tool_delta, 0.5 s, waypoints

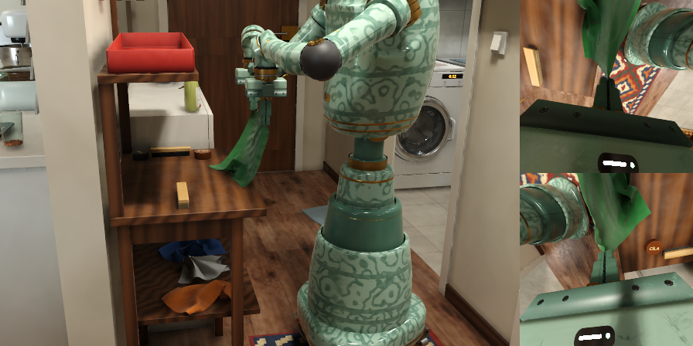R -20 351 1750, -1 100 -2, -98 -1 -19, 2. L 16 350 1534, -1 100 1, 98 1 18, 2. Base. Camera 1324, 0 31 95, 100 0 0

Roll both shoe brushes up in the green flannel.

R501501452501500500498 L500499452499500500498 B500500500
